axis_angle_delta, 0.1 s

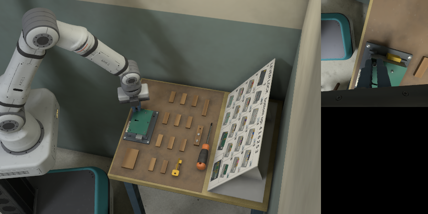R 489 92 50, -1 0 -100, 100 6 -1, 8. Base. Camera 645 -918 1544, -4 56 -83, 100 -6 -8

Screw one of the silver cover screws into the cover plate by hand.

position: -0.1 0.0 0.1; rotation: -0.02 -0.01 -1.00 27.5; gripper: 0.5
base: 0.0 0.0 0.0
